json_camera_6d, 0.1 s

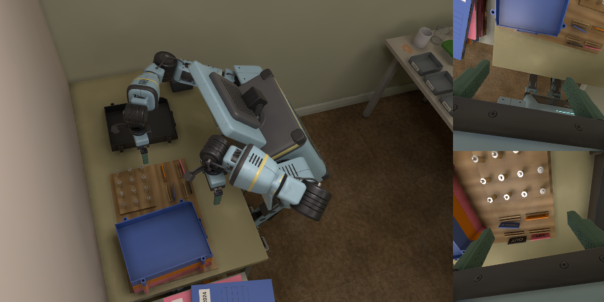R -335 -6 1623, -6 61 79, -35 -75 55, 110. L -50 114 1339, -8 55 83, -32 -80 50, 110. Base. Camera 1611, 8 -55 -83
{"right": {"position": [-0.335, -0.006, 1.623], "rotation": [-0.933, 0.245, -0.264, -0.355, -0.754, 0.552], "gripper": 0.110}, "left": {"position": [-0.050, 0.114, 1.339], "rotation": [-0.943, 0.226, -0.243, -0.322, -0.804, 0.500], "gripper": 0.110}, "base": [0.000, 0.000, 0.000]}

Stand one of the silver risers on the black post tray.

{"right": {"position": [-0.340, -0.020, 1.626], "rotation": [-0.956, 0.189, -0.226, -0.283, -0.801, 0.527], "gripper": 0.110}, "left": {"position": [-0.050, 0.114, 1.339], "rotation": [-0.943, 0.226, -0.243, -0.322, -0.804, 0.500], "gripper": 0.110}, "base": [0.000, 0.000, 0.000]}
